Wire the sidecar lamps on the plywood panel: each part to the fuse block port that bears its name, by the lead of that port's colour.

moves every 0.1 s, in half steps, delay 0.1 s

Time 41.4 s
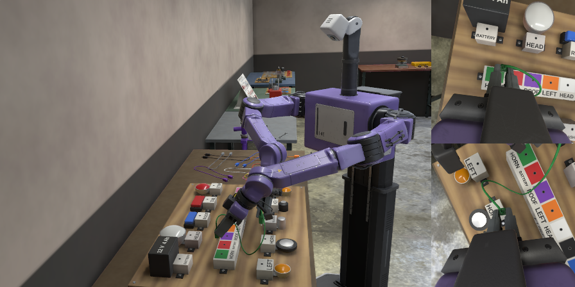C517 R532661558477585452410500544012e533593664 L496661537441580511518500598012e609599546

R517544499
R513544501e503528494 L500508500
R507538501e503524494 L501520501
R500524500 L501536501
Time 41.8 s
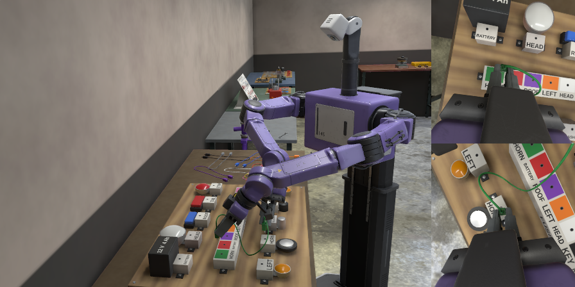C517 R535669558477585452410500544012e534597663 L496661537441580511518500598012e609600546

R490512502 L501544501
R485502502 L501544501
R483500504 L501536501
R487500502 L501524501
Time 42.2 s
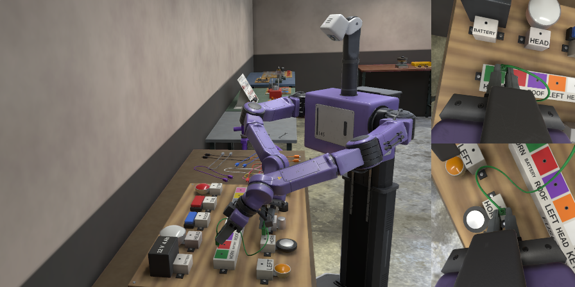C517 R533671558477585452410500544012e533597663 L496669537441580511518500598012e608604547

hold
L500502500
hold
hold
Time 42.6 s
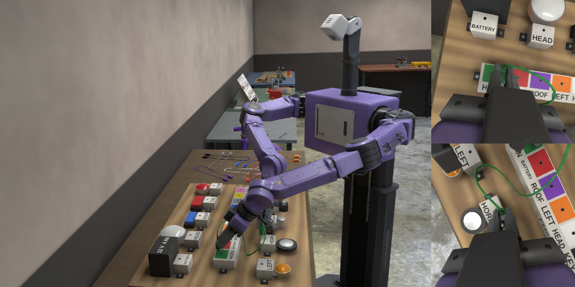C517 R532671558477585452410500544012e533597663 L496671537441580511518500598012e608604548

R506498497
R510498495
R508500494
R500504500
R480504507
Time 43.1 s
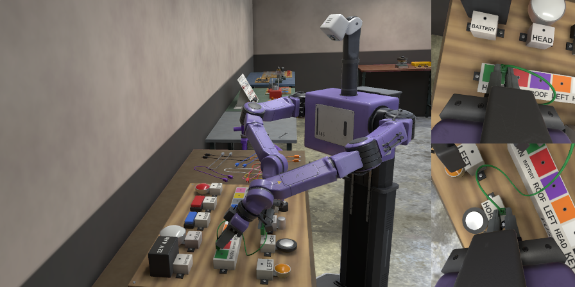C517 R533671558477585452410500544012e534597662 L496671537441580511518500598012e608604548

R464504516
R451504521
R456504519e484506523
R467500513e488508519
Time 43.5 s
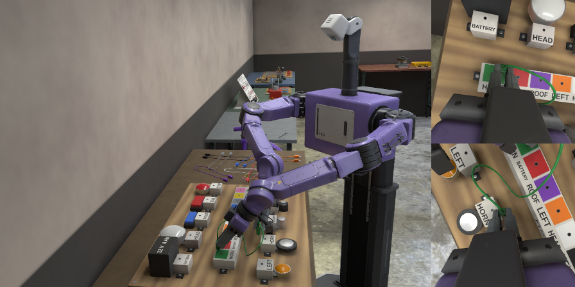C517 R527672560477585452410500544012e532598666 L496671537441580511518500598012e608604548

hold
R504496498
R522496490
R535496486
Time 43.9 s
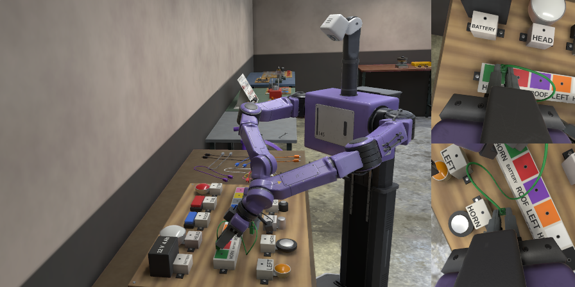C517 R525671561477585452410500544012e531598666 L496671537441580511518500598012e608604548

R539498484
R531500487
R522500490
hold
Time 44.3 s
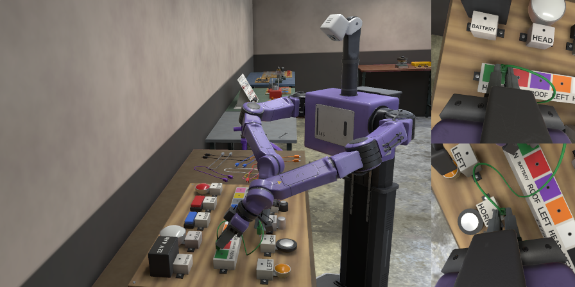C517 R531671558477585452410500544012e533597663 L496671537441580511518500598012e608604548

hold
hold
R504498498
R508498497
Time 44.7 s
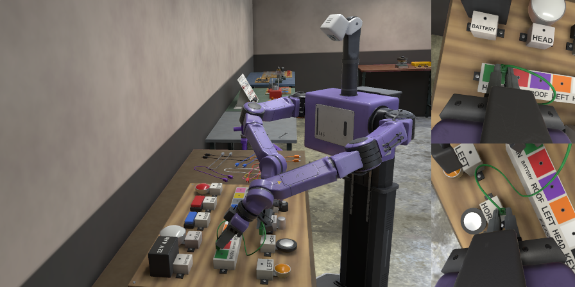C517 R532671558477585452410500544012e533597663 L496671537441580511518500598012e608604548

R510500498
R500504503
R472504513
R442504523e479510529
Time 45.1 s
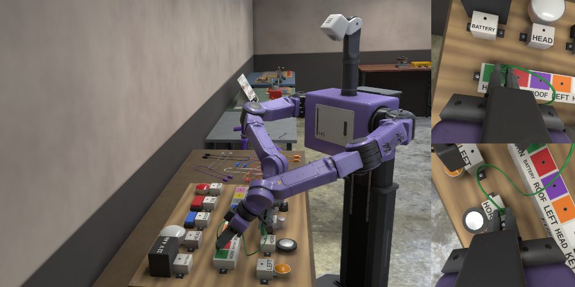C517 R532671558477585452410500543012e533597663 L496671537441580511518500598012e608604548

R424504531e475512537
R426502530
R447500522
R471500511
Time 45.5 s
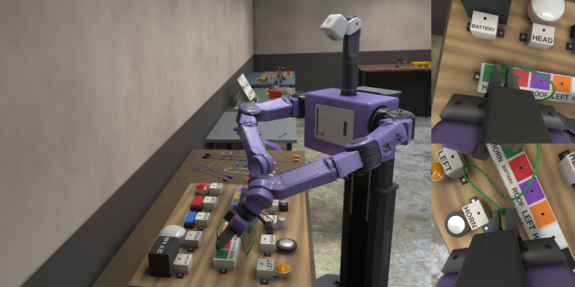C517 R519672563477585452410500544012e529599669 L496671537441580511518500598012e608604548

R508498497
R539496484
R563496476
R567498471e520500469
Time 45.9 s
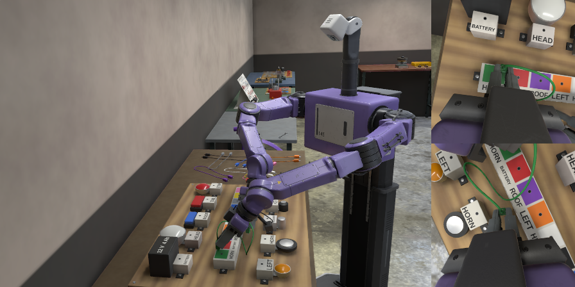C517 R524671562477585452410500544012e531597667 L496671537441580511518500598012e608604548

R554498476
R538500485
R520498493
R507500498
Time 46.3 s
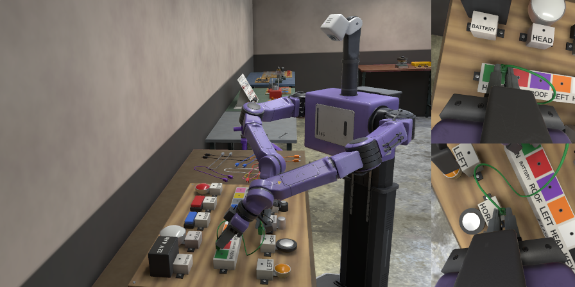C517 R532671558477585452410500544012e533598663 L496671537441580511518500598012e608604548

hold
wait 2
R500510500 L500512500
R500516500 L500520500
R500518500 L500524500
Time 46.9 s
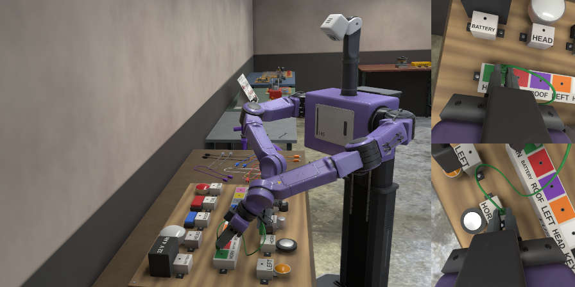C517 R532671558477585452410500544012e533598663 L496671537441580511518500598012e608605548

hold
hold
L499512499
L500502500
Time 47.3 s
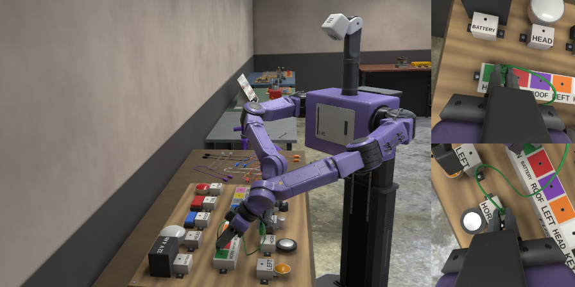C517 R532671558476584451410499544012e533598663 L496671537439579511518501598012e608605548

L501500499
L504500498
L503504497
L500508497
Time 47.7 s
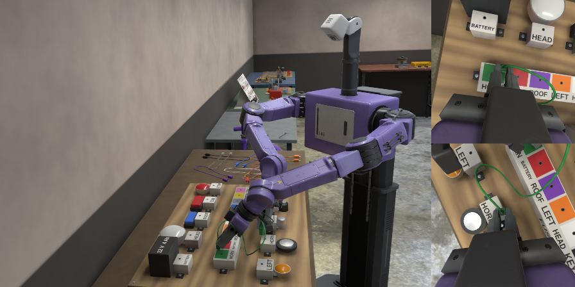C517 R532671558476584451410500544012e533598663 L497671538441580511518500598012e608604547

L497516497
L497522497
hold
hold
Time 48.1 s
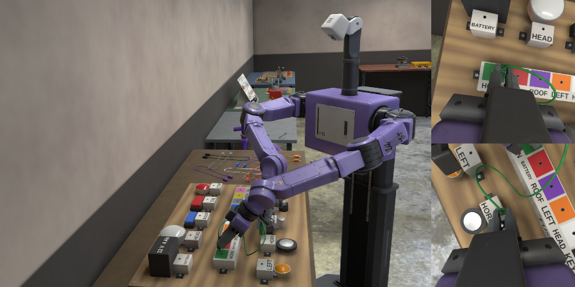C517 R532671558476584451410499544012e533598663 L497671538440579511518500598012e608605547

hold
L497512497
L497502497e500502500
L491500498
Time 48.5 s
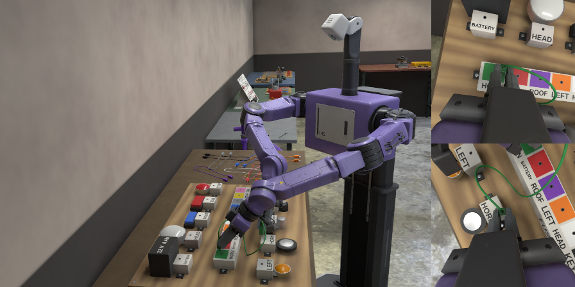C517 R532671558476584451410500544012e533598663 L497671538441580511518500598012e608604547

L487500499
L489504501
L493508499
L497516497
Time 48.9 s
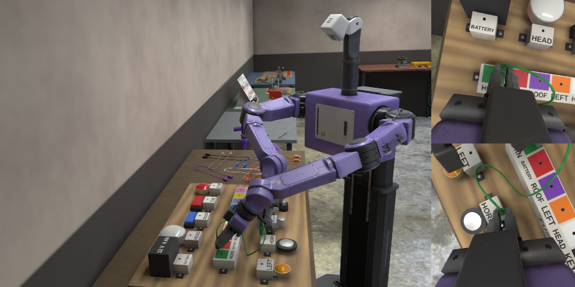C517 R532671558476584451410500544012e533598663 L496671538441580511518500598012e607605548

L497522497
hold
hold
hold
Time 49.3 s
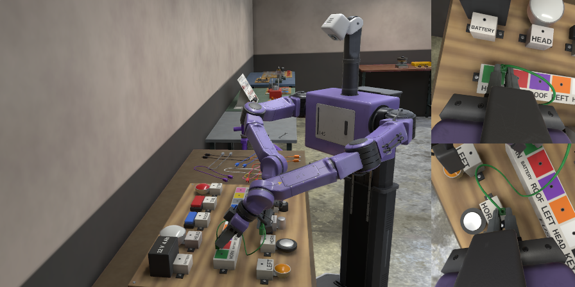C517 R532671558476584451410499544012e533598663 L496671538440579511518500598012e607606548

L497512497
L500502497
L507500495
L514500494
L514502494
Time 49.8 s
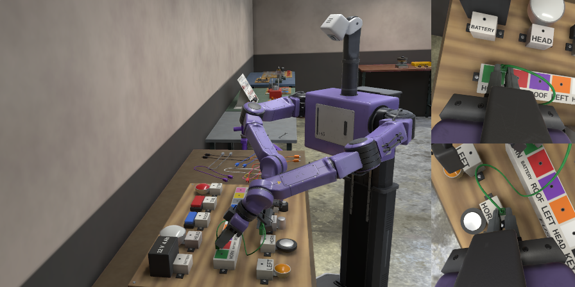C517 R532671558476584451410500544012e533598663 L497670538441580511518500598012e608604547

L508508497
L501516499
L499522499
hold
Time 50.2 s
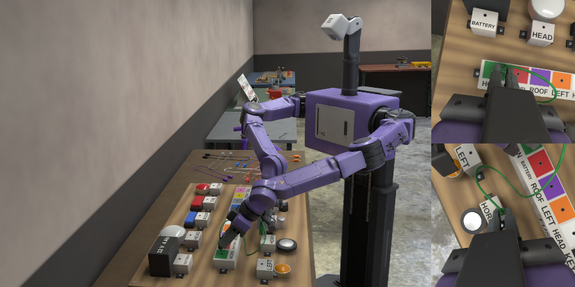C517 R532671558476584451410500544012e533598663 L498671537440580511518500598012e610604546

hold
L497522497
hold
hold
L497512497
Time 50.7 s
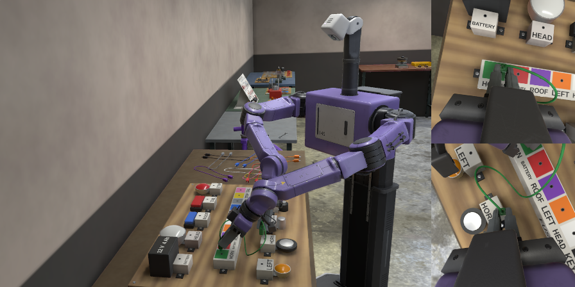C517 R532671558476584451410499544012e533598663 L498671537440579511518500598012e610605546

L496502499
L484500499
L475500501
L477504501
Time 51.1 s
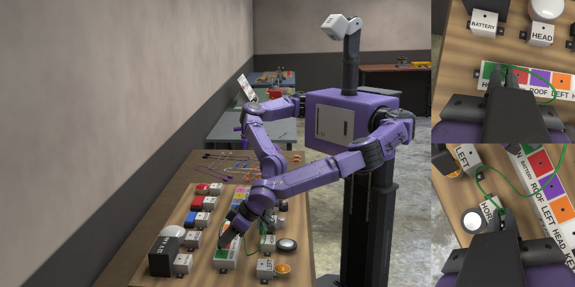C517 R532671558476584451410500544012e533598663 L496670538441580511519500598012e607605548

L486510501
L496516499
L498522496
hold
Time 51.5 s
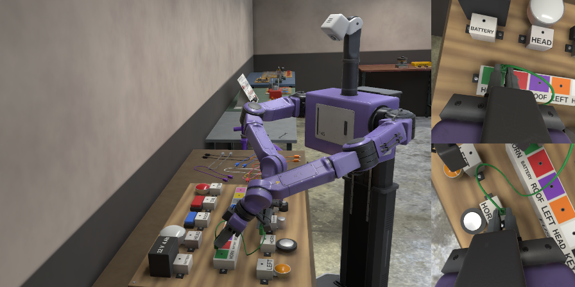C517 R532671558476584451410500544012e533598663 L495671538440579511518500598012e606606549

hold
hold
L498512496
L498502496
L504500493
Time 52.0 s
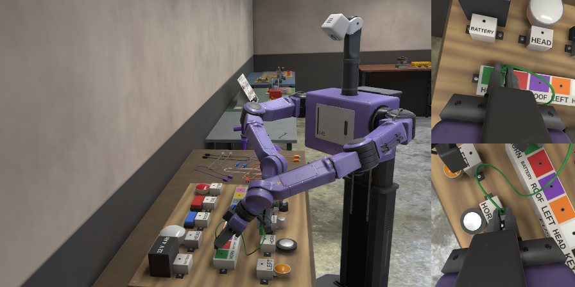C517 R532671558476584451410500544012e533598663 L495671538440579511518500598012e606606549

L508500488
L508504491
L503508494
L499516499
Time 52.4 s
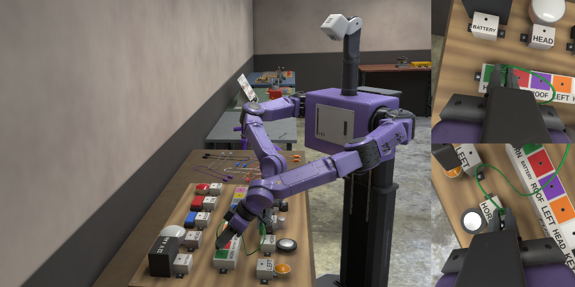C517 R532671558476584451410500544012e533598663 L496670537441580511518500598012e607605548

L499520499
L499522499
hold
hold
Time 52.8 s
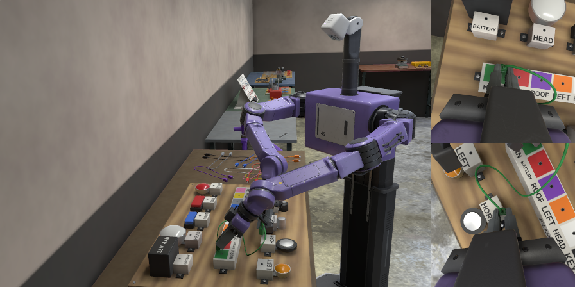C517 R532671558476584451410499544012e533598663 L496671537440579511518500598012e608605548

L497512497
L499502499
L499500504
L500500508
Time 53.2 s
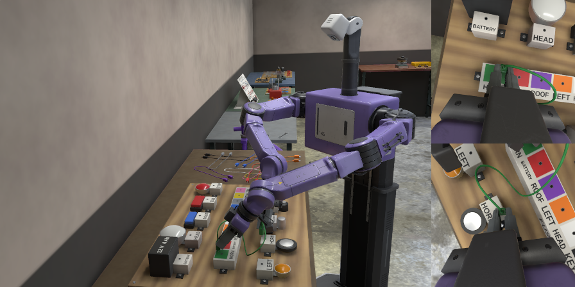C517 R532671558476584451410500544012e533598663 L496671537441580511518500598012e608604548

L499502507
L499508501
L499516499e503516500
L499520499e501518501
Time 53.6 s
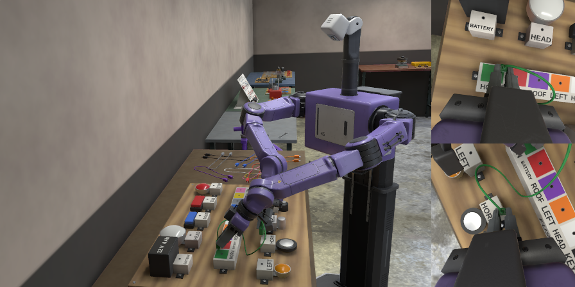C517 R532671558476584451410500544012e533598663 L496671538441580511518500598012e608604548

L500522497e499518501
Le496508504
hold
hold
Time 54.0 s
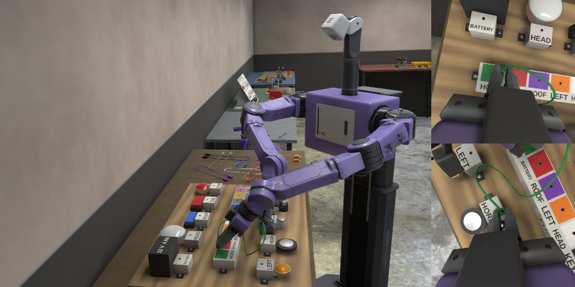C517 R532671558476584451410500544012e533598663 L497671538439579511518500598012e608605547

hold
L499510499
L497502497
L497500494
L497500492
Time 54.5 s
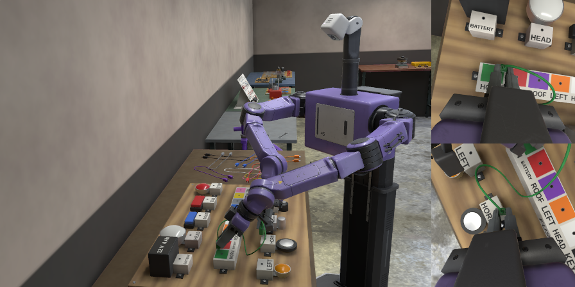C517 R532671558476584451410500544012e533598663 L496671538441580511518500598012e608605547

L498502493
L498508496
L499516499
L497520497
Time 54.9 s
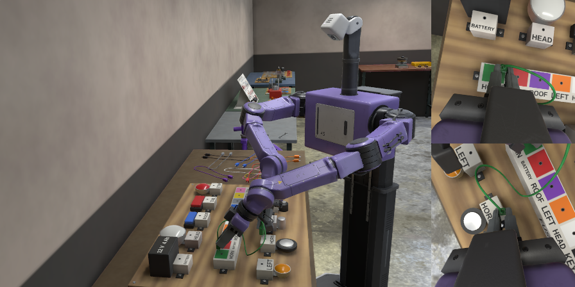C517 R532671558476584451410500544012e533598663 L496671538441580511518500598012e608605548

L499522499
hold
hold
R499504499 L497508497
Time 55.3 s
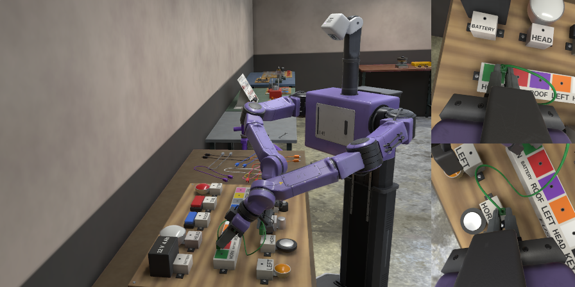C517 R532671558476584451410499544012e533598663 L497671538440579511518500598012e608605547

R500492497 L498494496
R505486491 L501490490
R509486484 L506488481
R515492481 L512494478
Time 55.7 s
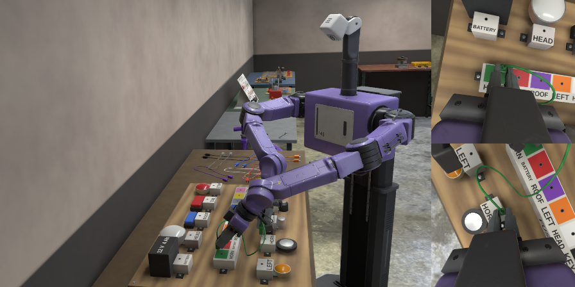C517 R532670557477585453410500544012e534596662 L496670536441580511518500598012e608604547

R515500481 L512500478
R511506485e508514488 L506506484
R503508494 L502508491
R500506500 L500506497
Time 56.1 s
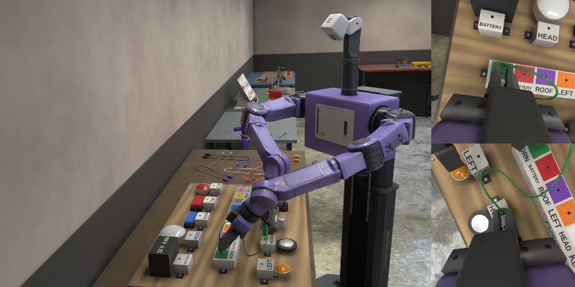C517 R534670554477585453410500544012e536598660 L498670533441580511518500598012e609605546

hold
hold
hold
hold
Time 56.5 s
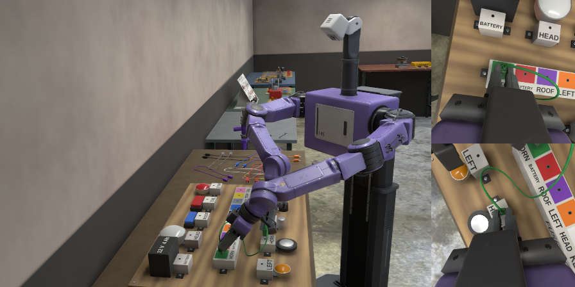C517 R534670554477585452410500544012e536598660 L498670533441580511518500598012e609605547

R500504500 L500500503
R500508500 L502502504
R500514500 L502508504
R500518500 L501516501
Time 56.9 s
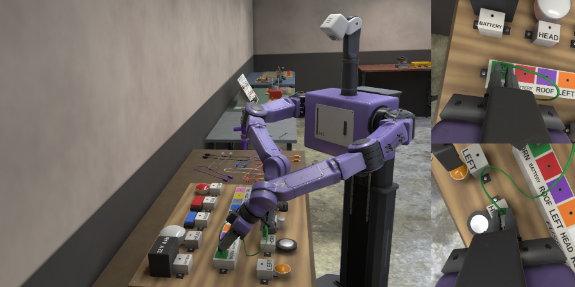C517 R534671554477585452410500544012e536599660 L498671533441580511518500598012e609605546

R500516500 L500516500
hold
hold
hold
L499520499
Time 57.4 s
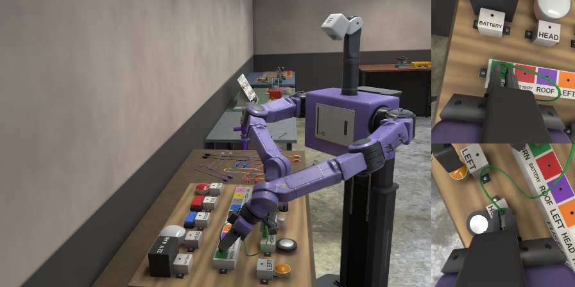C517 R534672554476584451410500544012e536599660 L498671533440579511518500598012e609606546

L499528499
L499534499
L499540501
hold
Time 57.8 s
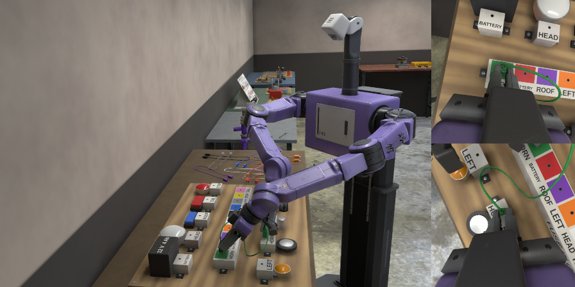C517 R534672554475584451410499544012e536599659 L498671533439578511518500598012e609606546

hold
L497540500
hold
hold
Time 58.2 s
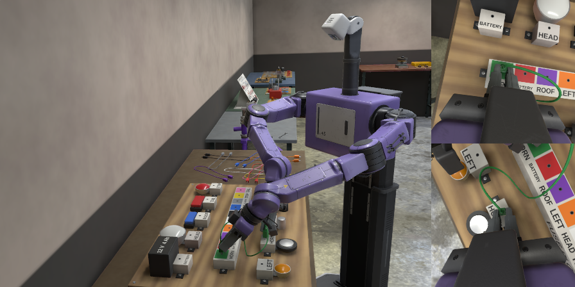C517 R534672554475584451410499544012e536599659 L498671533438578511518500598012e610606546

L497542500
L497544500
L497546500
L497548500
hold
L497550500
hold
R499514499
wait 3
L497552500
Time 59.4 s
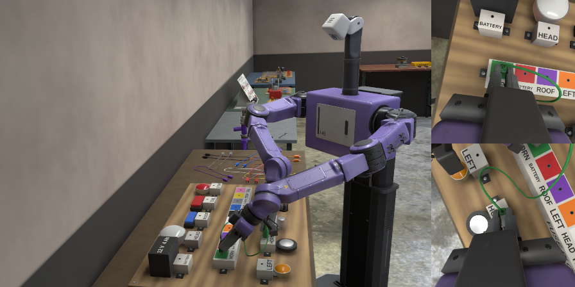C517 R534672554475583451410499544012e536599659 L499671533437577511518500598012e610607546

L497554500
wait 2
L497554500499502486500
L496554502498500482500
L493550502499500480500
L494538503498500482500
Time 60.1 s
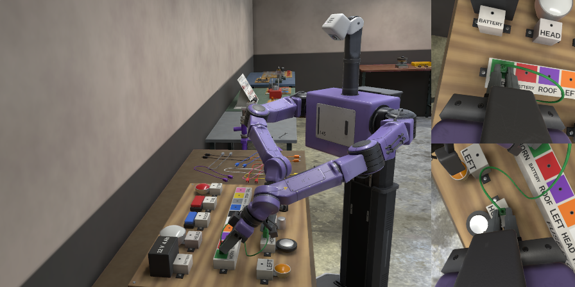C517 R534672554475584451410499544012e536599659 L499673533441580511518500598012e608607548

hold
hold
hold
R499520499 L494534503
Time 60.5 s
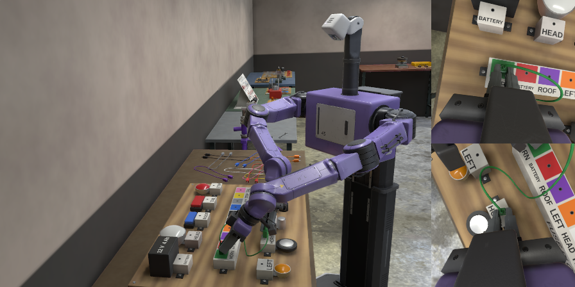C517 R534672554475584451410499544012e536599659 L498673533444582511518499598012e606607550

R499526499 L494528503
R500534500 L494522503
R500538500 L494516503
R500538500
hold
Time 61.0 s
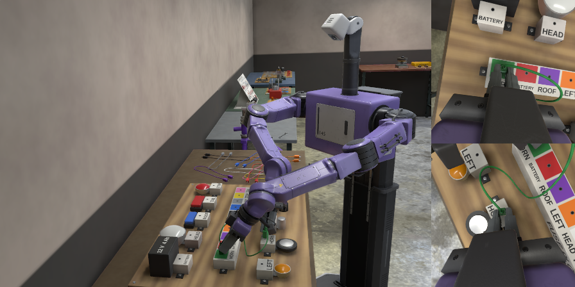C517 R534672555475583450410499544012e536599660 L498673533445583510517500598012e605607550

hold
hold
hold
R500536500
R501538499
